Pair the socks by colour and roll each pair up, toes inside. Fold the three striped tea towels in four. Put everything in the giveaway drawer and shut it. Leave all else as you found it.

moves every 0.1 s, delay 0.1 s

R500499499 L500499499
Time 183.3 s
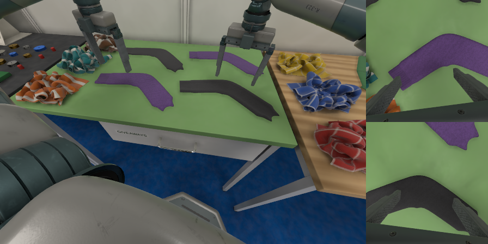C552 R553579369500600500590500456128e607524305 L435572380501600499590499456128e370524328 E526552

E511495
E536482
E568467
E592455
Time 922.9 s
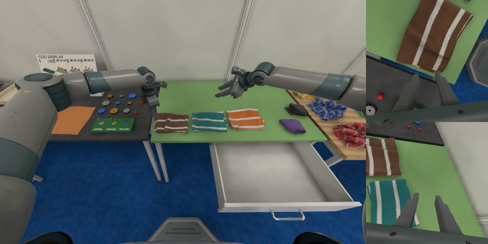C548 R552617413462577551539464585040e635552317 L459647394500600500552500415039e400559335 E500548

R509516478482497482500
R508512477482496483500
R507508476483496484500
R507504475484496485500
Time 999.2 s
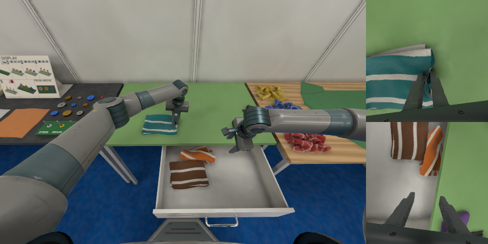C548 R561645345500597526498474597060e643567308 L488665399486599500599514501016e439584339 E500548

L493501499
L494501498500500502494
L496502498500500501494
L497502498
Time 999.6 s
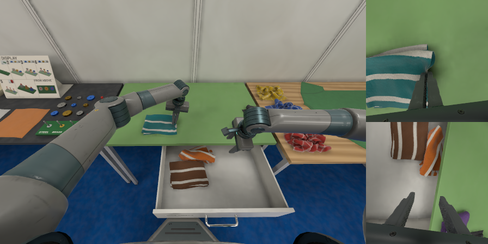C548 R561645345500597526498474597060e643567308 L487665399483599500599517501004e439583339 E500548

hold
hold
hold
L497503499
hold
hold
L498502498
hold
L498503498
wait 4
L498502498
hold
L498503498
hold
hold
L498502498
hold
L498503498
hold
hold
hold
L498502498
hold
L498503498
hold
hold
hold
L498502498
hold
L498503498
hold
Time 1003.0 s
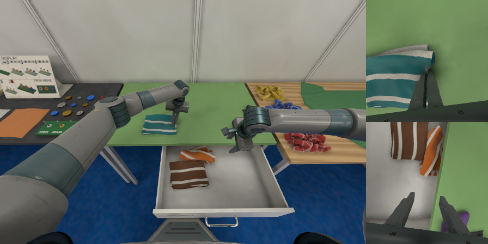C548 R561644345500597526498474597060e643567308 L487665399482598500598518501004e439583339 E500548

hold
hold
L498502498
hold
L498503498
hold
hold
hold
L498502498
hold
L498503498
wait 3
L498502498
hold
L498503498
hold
hold
L498501498
L498499498
L498498498
L498497499
L499496499
L499496499
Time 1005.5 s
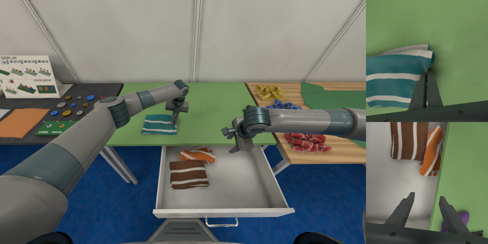C548 R561644345500597526498474597060e643567307 L487665399482598499598518501004e439583339 E500548

L499496499
L499496499
L499495499
L499493499
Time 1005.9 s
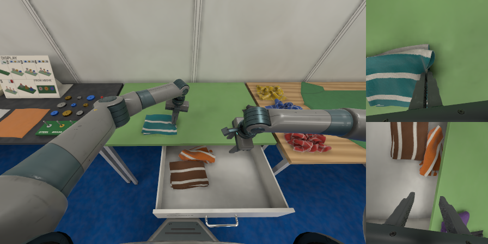C548 R561644345500597526498474597060e643567307 L487664399482598499598518501003e439583339 E500548

L499491498
L499489498
L499487498
L499485499
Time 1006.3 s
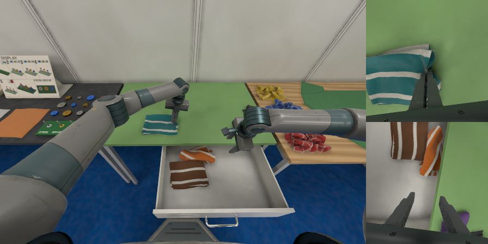C548 R561644345500597526498474597060e643567307 L487661398482598500598518501003e438581339 E500548

L499483499
L499482499
L499480499
L499480499
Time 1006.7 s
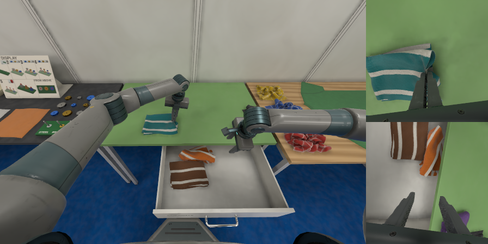C548 R561644345500597526498474597060e643567307 L487656399482598500598518501003e437579340 E500548

L499484499
hold
hold
hold
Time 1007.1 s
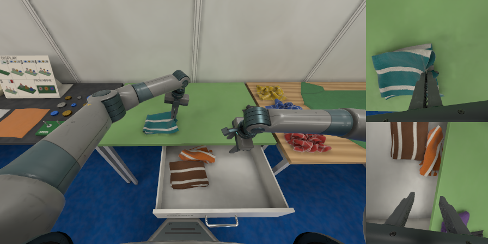C548 R561644345500597526498474597060e643567307 L487652399482598500598518501003e436577341 E500548

hold
hold
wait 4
R488502512498499506500
R477504524496499511500
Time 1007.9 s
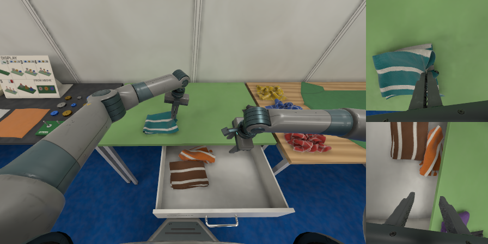C548 R561645346499597525498475597060e643567307 L487652399482598499598518501003e436577341 E500548

R469507535495498516500
R465507539494498518500
R464507540494498519500
R464506540494498519500
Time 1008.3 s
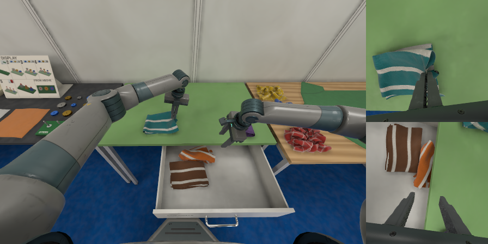C548 R552647356483597519500481598060e641569309 L487652399482598499598518501003e436577341 E500548

R464506540494498519500
R464506541494498520500
R464506541495498520500
R464506540495498519500
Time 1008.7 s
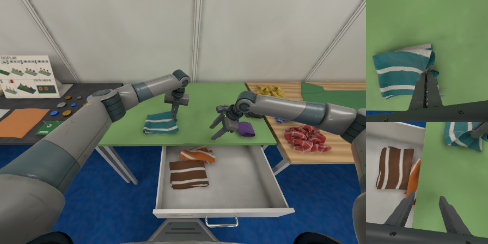C548 R539650370461591510501490599060e634575314 L487652399482598499598518501003e436577340 E500548

R464506540495498519500
R465505540494498519500
R465505540494498519500e461527520
R467504538495498518500
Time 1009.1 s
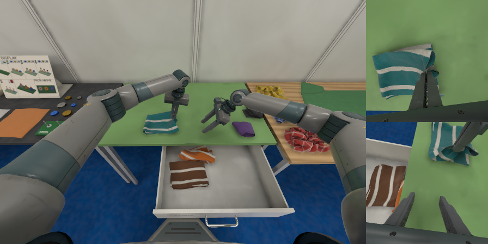C548 R528652383442582502499497600060e624583320 L487652398482598500598518501003e436577340 E500548

R475503527497499513500
hold
R494500504500500503500
hold
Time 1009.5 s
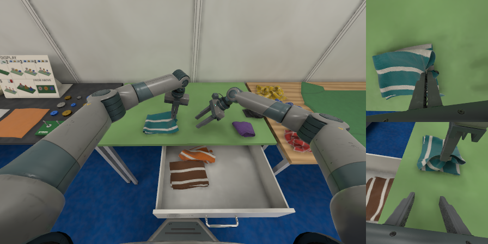C548 R523653390434575499498500600060e617587322 L487652398482598499598518501003e436577340 E500548

R499499499
hold
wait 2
L498495496
L496491494
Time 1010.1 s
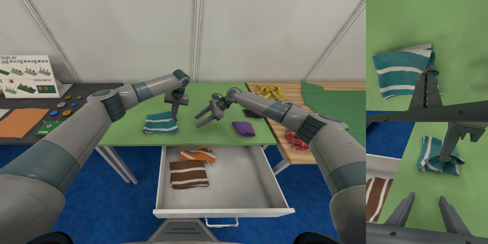C548 R522653390433574499498500600060e617587322 L487651398482598499598518501003e436577340 E500548

L494488493
L492487493
L492487493
L493487493
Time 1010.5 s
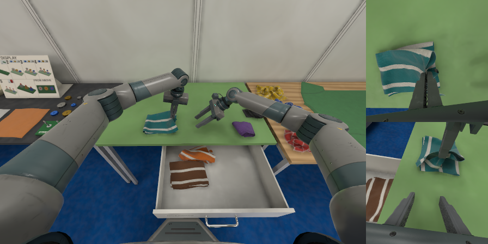C548 R522653390433574499498500600060e617587323 L485648397482598500598518501003e432576340 E500548

L493487492
L493487492e492492501
L493486492
L493487493
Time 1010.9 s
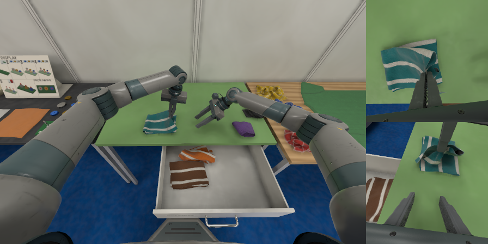C548 R522653390433574499498500600060e617587323 L483644395482598500598518501003e429574340 E500548

L495490494
hold
hold
L499498499
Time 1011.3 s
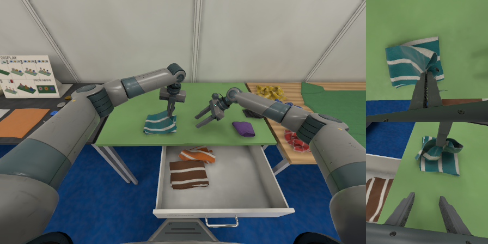C548 R522653390433574499498500600060e617587323 L482642393482598500598518501003e427572340 E500548

hold
L499499499
L500499498
L502501494500500501500
L505502490501500503500
L507504487501500504500
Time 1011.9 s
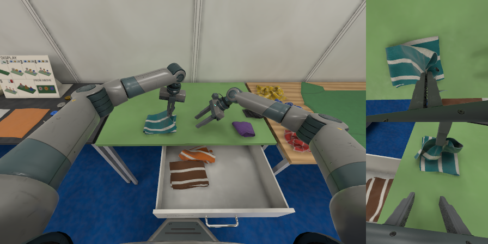C548 R522653390433574499498500600060e617587323 L482642393482598499598518501003e427573340 E500548

L508504486501500504500
L507505487500499504500
L506506489500499504500
L505507491500500505500
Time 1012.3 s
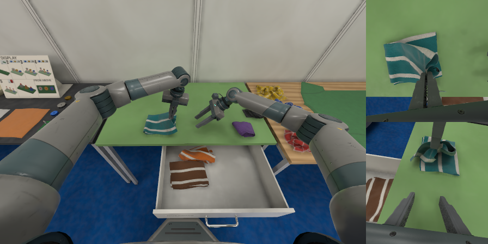C548 R522653390433574499498500600060e617587323 L485643389477597500597523502003e430574341 E500548

L504508494500500505500
L503510496500500505500
L501512498500500504500
L501514499500500504500
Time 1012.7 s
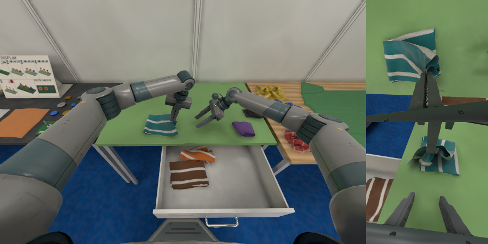C548 R522653390433574499498500600060e617587323 L486647387472596500596528502003e434576341 E500548

L501515499500500504500
L500514500500500504500
L499512500500500504500
L498510502
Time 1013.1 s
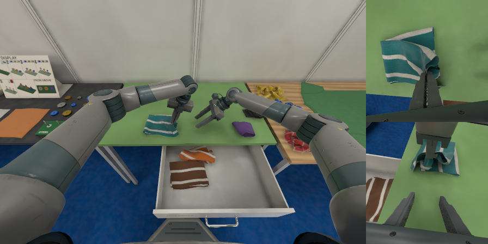C548 R522653390433574499498500600060e617587323 L487651387468595499595532502003e438578340 E500548

L496508503
L492506506
L490505508
L487504510
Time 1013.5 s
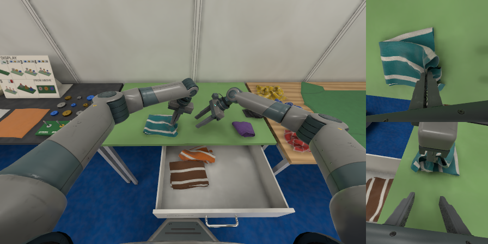C548 R522653390433574499498500600060e617587323 L485654389466594499594534502003e439579340 E500548

L486503512
L486503512
L486502512
L487502511
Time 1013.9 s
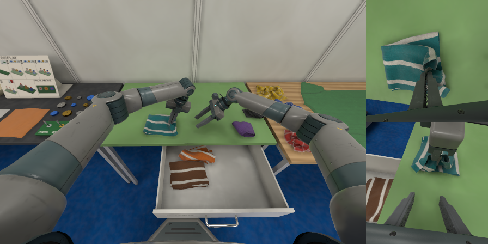C548 R522653390433574499498500600060e617587323 L482656393466594499594534502003e439579340 E500548

L489502510
L490502509
L490502508
L490501508
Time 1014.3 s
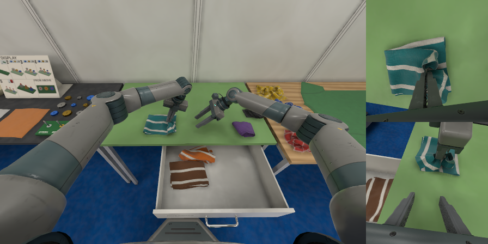C548 R522653390433574499498500600060e617587323 L478657396466594499594534502003e438579340 E500548

L490501508
L491501509
L491501508
L494500505
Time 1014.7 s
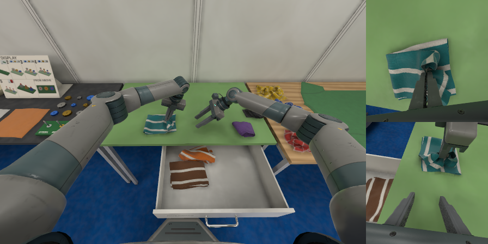C548 R522653390433574499498500600060e617587323 L475657399466594499594534502003e439579340 E500548

hold
hold
hold
hold
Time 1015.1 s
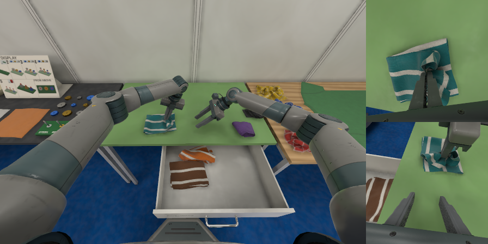C548 R522653390433574499498500600060e617587323 L474658401466594500594534502003e439579340 E500548

L499499499
R499499499500500500506 L498501499500500499500
L497503499500500496500
R499499500500500500506 L496505499500500494500e488502498
L496507498500500492500e485503498
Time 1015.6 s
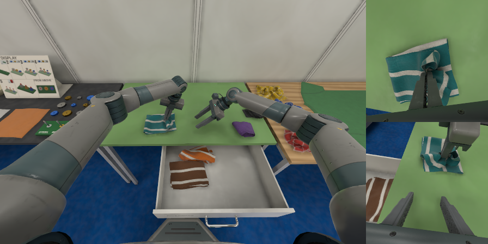C548 R522653390433574499498500600072e617588323 L474659401469595499595531502003e436579340 E500548

R499499499500500500506 L498507498500500491500
L498507498500500491500
R499499499500500500506 L500506498501500491500
L500505498501500491500
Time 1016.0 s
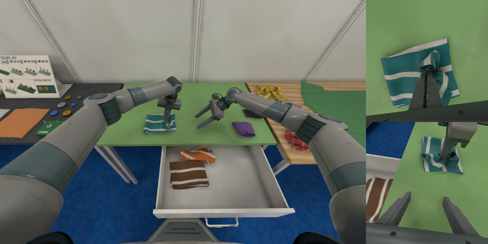C548 R522653390433574499498500600084e617588323 L473661400478598500598522502003e431581339 E500548

R499499499500500500506 L501503499500500491500
L501502498500501491500
R500499499500500500505 L502502498500500493500
L502501497500500495500
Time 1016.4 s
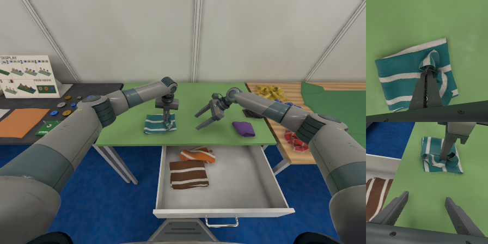C548 R522653390433574499498500600095e617588323 L474662400487599500599513502003e425582338 E500548

R500499499500500500505 L503501497
L503500497
R499499499500500500505 L505500496
L506499496
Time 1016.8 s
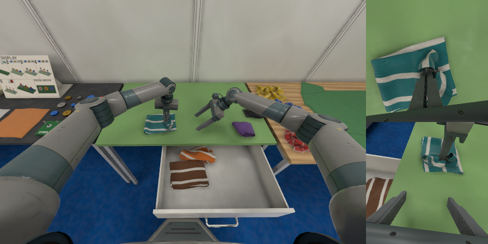C548 R522653390433574499498500600105e617588323 L475663400489599500599511502003e425583337 E500548

R499498498500500500505 L508499495
L509499495
L508499495
hold
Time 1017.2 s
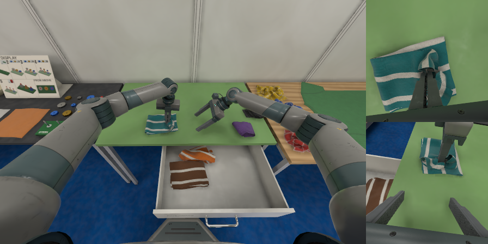C548 R522653390433574499498500600110e617588323 L477663399489599500599511502003e426583337 E500548

L502499498
hold
hold
L503498499500500501500
L506498499500500502500
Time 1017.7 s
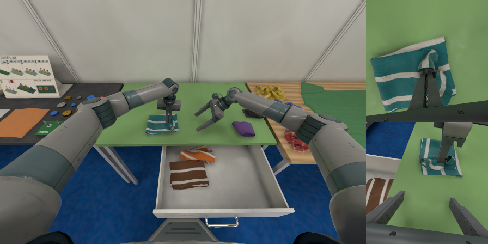C548 R522653390433574499498500600110e617588323 L478663398489599500599511502003e427583337 E500548

L509497499
L509497500500500503500
L509498500500500503500
L509498500500500503500
